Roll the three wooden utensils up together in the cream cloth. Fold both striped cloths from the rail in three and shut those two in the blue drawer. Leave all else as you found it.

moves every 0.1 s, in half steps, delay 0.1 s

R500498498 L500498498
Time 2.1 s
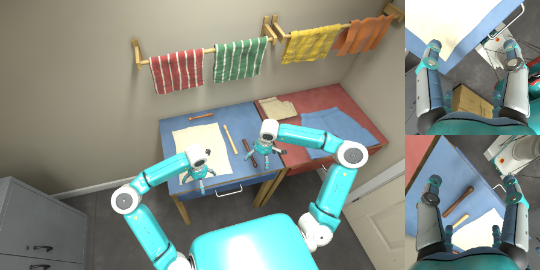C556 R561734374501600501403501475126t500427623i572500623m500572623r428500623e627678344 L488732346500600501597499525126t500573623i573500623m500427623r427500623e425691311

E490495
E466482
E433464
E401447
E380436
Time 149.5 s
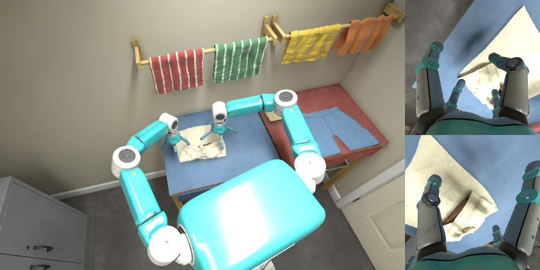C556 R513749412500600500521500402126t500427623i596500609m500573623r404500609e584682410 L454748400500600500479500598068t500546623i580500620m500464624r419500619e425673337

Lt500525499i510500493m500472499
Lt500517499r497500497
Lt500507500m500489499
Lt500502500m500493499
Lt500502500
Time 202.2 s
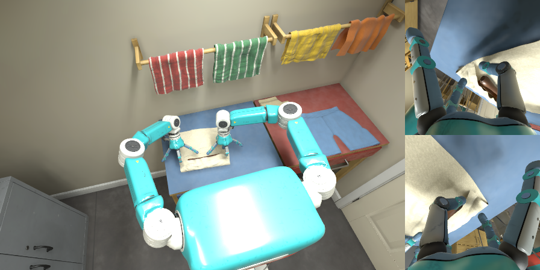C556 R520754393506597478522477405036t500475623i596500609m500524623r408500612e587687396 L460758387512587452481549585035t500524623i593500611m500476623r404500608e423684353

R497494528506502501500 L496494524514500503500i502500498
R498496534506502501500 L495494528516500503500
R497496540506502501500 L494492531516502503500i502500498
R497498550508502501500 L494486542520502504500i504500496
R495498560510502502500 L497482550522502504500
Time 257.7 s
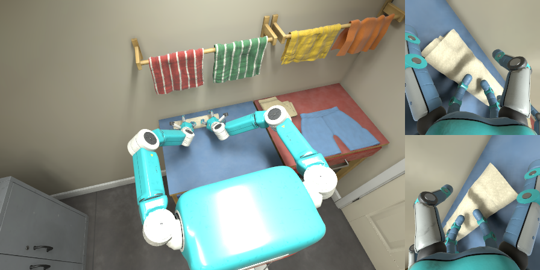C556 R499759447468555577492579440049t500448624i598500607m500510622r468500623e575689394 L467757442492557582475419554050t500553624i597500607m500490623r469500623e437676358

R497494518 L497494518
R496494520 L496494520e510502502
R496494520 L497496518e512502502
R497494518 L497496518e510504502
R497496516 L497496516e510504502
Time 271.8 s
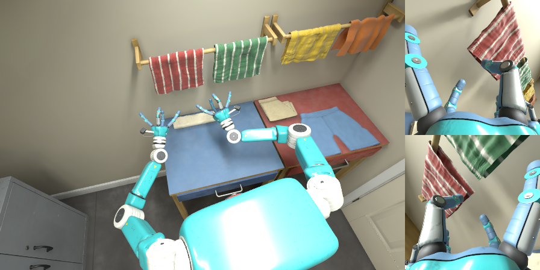C556 R504695433457455578477589539046t500470623i597500607m500530623r416500617e601708384 L443695418501455589502411455046t500530623i598500607m500471623r415500617e416729302

R445468502509528505500 L517468520510470501500
R471480499505516504500 L510480509
L504492501502494501500
R501496496500500500500
hold
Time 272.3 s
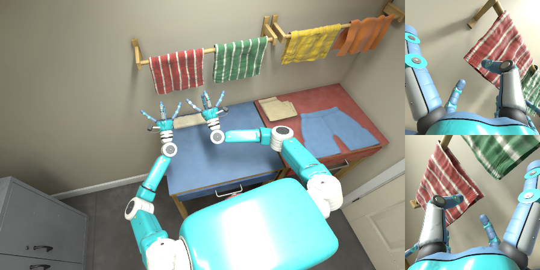C556 R495690434472450582482586547046t500470623i597500607m500530623r416500617e582709382 L445690421486450585510414451046t500530623i598500607m500471623r415500617e425730309

hold
hold
R501492504 L499492504
R497488510 L496488511
R496484513 L496484520
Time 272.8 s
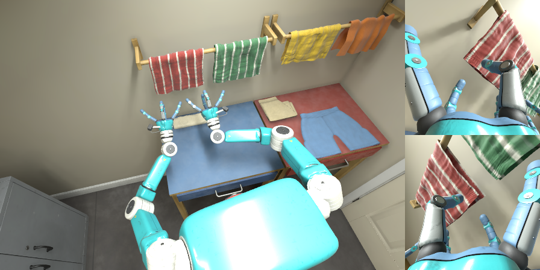C556 R495689434472450582482587547046t500470623i597500607m500530623r416500617e582709382 L445689422486450585510414451046t500530623i598500607m500471623r415500617e426730310

R495482515 L495482524
R494478519e490480505 L494480525
R492478519 L494480525
R495478517 L495480522
R496482513 L497480518
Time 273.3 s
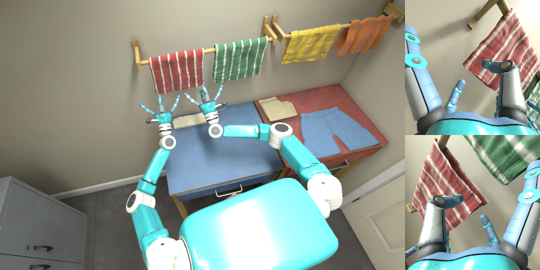C556 R493685439472450582482586547046t500470623i597500607m500530623r416500617e580705383 L443685429486450585510414451046t500530623i598500607m500471623r415500617e427725315

R497482510 L498482512
R498482506 L498484508
R499484504 L498486506
R499488502 L499488504
R500492500 L500490500
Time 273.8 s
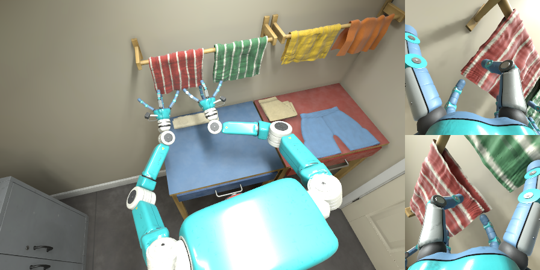C556 R492681442472450582482587547046t500470623i597500607m500530623r416500617e578703383 L443682432486450585510414451046t500530623i598500607m500471623r415500617e428722318

R500492500 L501492498
L501492498
hold
hold
hold
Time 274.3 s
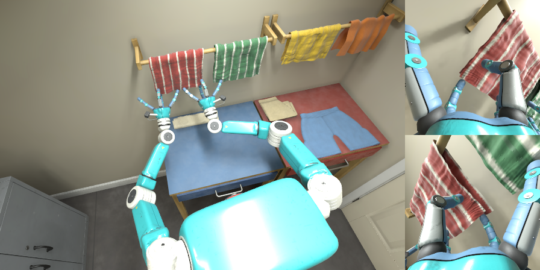C556 R492681443472450582482587547046t500470623i597500607m500530623r416500617e578702383 L443681432486450585510414451046t500530623i598500607m500471623r415500617e428721319

L501496498
R500496500 L500496500
R499496502 L501494504
R499494502 L501494504
R499494502 L501494504
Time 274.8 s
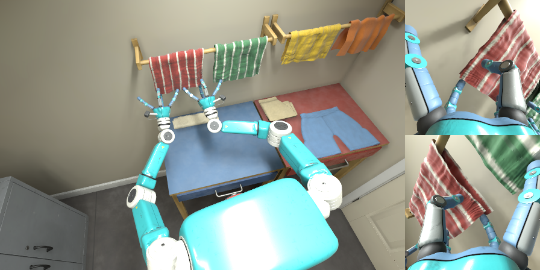C556 R492681443472450582482587547046t500470623i597500607m500530623r416500617e578702383 L443680433486450585510414451046t500530623i598500607m500471623r415500617e428720319

R499496502 L499494504
R499496502 L499494504
hold
L502496501
hold
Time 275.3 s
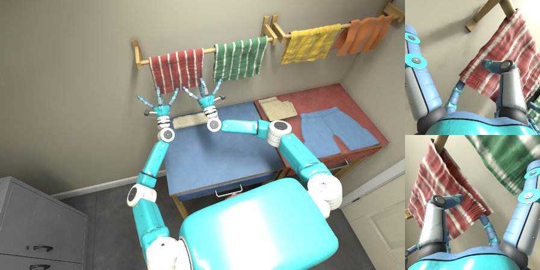C556 R492680444472450582482587547046t500470623i597500607m500530623r416500617e577702383 L442680434486450585510414451046t500530623i598500607m500471623r415500617e429719320

hold
hold
Lt500495502m500504501
Lt500492501m500508498
Lt500492501m500508498
Lt500489498m500509497
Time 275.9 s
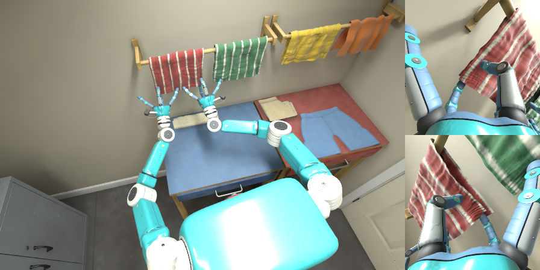C556 R492680444472450582482587547046t500470623i597500607m500530623r416500617e577702383 L442680435486450585510414451036t500525624i598500607m500475623r415500617e429719321

Lt500489498m500507498
Lt500489497m500507498
Lt500489497m500506499
Lt500489496m500506498
Lt500489495m500506498
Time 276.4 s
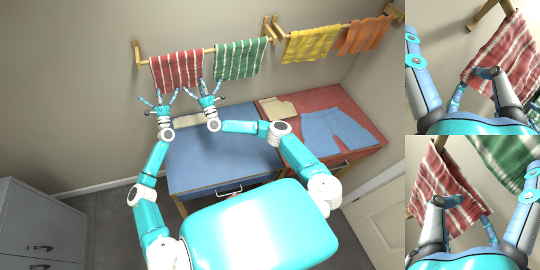C556 R492680444472450582482587547046t500470623i597500607m500530623r416500617e577702383 L442680435486450585510414451010t500508621i598500607m500485620r415500617e429719321

Lt500489495m500506498
Lt500490495m500506498
Lm500506498
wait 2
Lt500493494m500507497
Rt500507501m500496501
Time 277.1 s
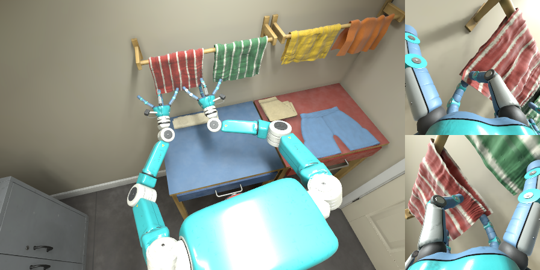C556 R492680444472450582482587547046t500470623i597500607m500530623r416500617e577702383 L442680435486450585510414451000t500500619i598500607m500487620r415500617e429719321

hold
Rt500508500m500491498 Lt500493495
Rt500510499m500490497
Rt500511498m500490497
Rt500511498m500492498
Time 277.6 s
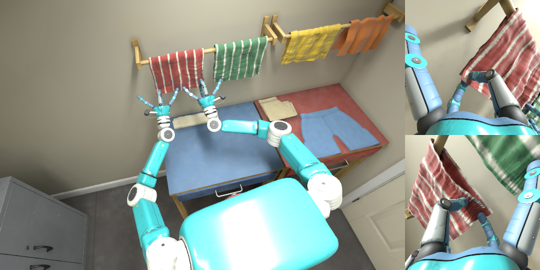C556 R492680444472450582482587547026t500481624i597500607m500521622r416500617e577702383 L442680435486450585510414451000t500500618i598500607m500487620r415500617e429719321

Rt500511497m500493498
Rt500511496m500493498
Rt500512495m500493497
Rt500511494m500493497
Rt500510494m500493497
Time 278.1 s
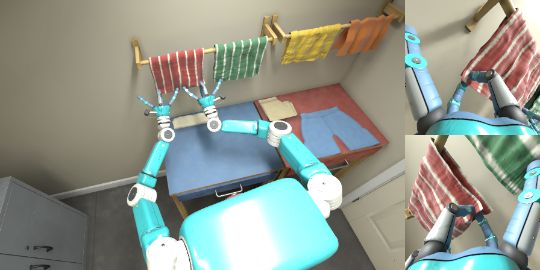C556 R492680444472450582482587547000t500498619i597500607m500512619r416500617e577702383 L442680435486450585510414451000t500500618i598500607m500487620r415500617e429719321

hold
hold
hold
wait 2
R503496490 L502496488
R506496481 L505496476
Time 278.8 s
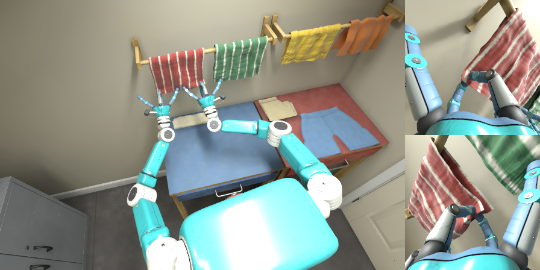C556 R492680444471450582482587547000t500499619i597500607m500512620r416500617e577702383 L443680434486450585510414451000t500500618i598500607m500487620r415500617e429719321

R509494471 L507494462
R511492464 L510492455
R512490455 L513490450
R513486452498500499500 L514486448498502499500
R511478449 L514478448
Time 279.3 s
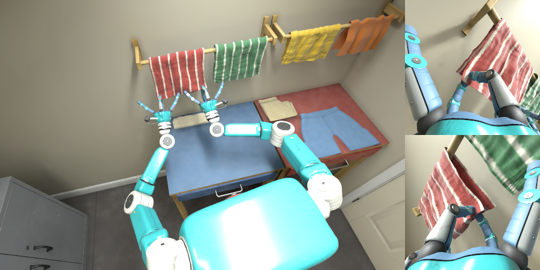C556 R494679435472450582482587546000t500499619i597500607m500512620r416500617e581703384 L445679424486450586510413451000t500500618i598500607m500487620r415500617e425724315

R512468447498500499500 L514468448498500499500
R511462449 L513462450
R513458452498500499500e511484505 L512456454498500501500
R512456455498500499500e506478506 L511456457
R510454459498500499500 L510454461498500499500
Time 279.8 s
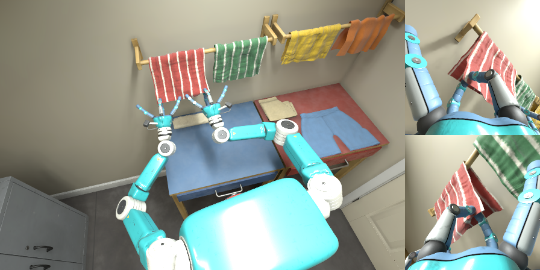C556 R498671422471453583483588544000t500499619i597500607m500512620r416500617e585702385 L448670411486453587510412453000t500500618i598500607m500487620r415500617e419723309

R509454463498500499500 L509452465
R509450465498500499500 L509448465498500499500
R508446467498500499500 L508448467496500499500
R507444469498500499500 L507444469
R507444471498500499500 L508444473498500499500
